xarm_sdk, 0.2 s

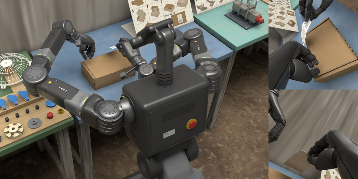R 524 -55 173, 91 3 -42, 42 2 91, 0, tips 15 40 124, 21 51 126, 4 52 125, -13 48 121, -28 49 109. L 566 93 132, 0 0 -100, -12 99 0, 6, tips 15 -36 124, 21 -57 125, 4 -58 126, -12 -58 122, -27 -60 109. Base. Camera -693 582 1211, 62 -37 -69, -49 -87 3
right.set_servo_cartesian([524.4, -55.1, 172.8, 114.9, 0.1, 92.0])
right.set_gripper_position(0)
right.move_thumb(15.1, 39.8, 124.2)
right.move_index(21.2, 51.0, 125.8)
right.move_middle(3.9, 51.8, 124.8)
right.move_ring(-12.6, 47.8, 121.1)
right.move_little(-27.6, 49.0, 109.3)
left.set_servo_cartesian([566.3, 92.7, 131.7, -179.9, 0.1, -173.2])
left.set_gripper_position(54)
left.move_thumb(15.2, -36.2, 124.2)
left.move_index(21.1, -57.2, 125.4)
left.move_middle(3.9, -57.5, 125.5)
left.move_ring(-12.2, -58.3, 121.6)
left.move_little(-27.1, -60.1, 109.2)
base.move(0.0, 0.0, 0.0)

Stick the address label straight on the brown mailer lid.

right.set_servo_cartesian([512.3, -19.6, 163.5, 115.0, 0.1, 91.5])
right.move_thumb(16.0, 47.5, 121.7)
right.move_index(20.1, 46.0, 123.8)
right.move_middle(4.1, 49.9, 123.9)
right.move_ring(-11.9, 46.7, 120.6)
right.move_little(-27.6, 48.9, 109.3)
left.set_servo_cartesian([566.1, 92.7, 131.9, -179.9, 0.1, -173.2])
left.set_gripper_position(58)
left.move_thumb(15.4, -35.9, 124.9)
left.move_index(21.1, -57.4, 125.5)
left.move_middle(3.9, -57.7, 125.6)
left.move_little(-27.2, -60.0, 109.3)
base.move(0.0, -0.2, 0.0)
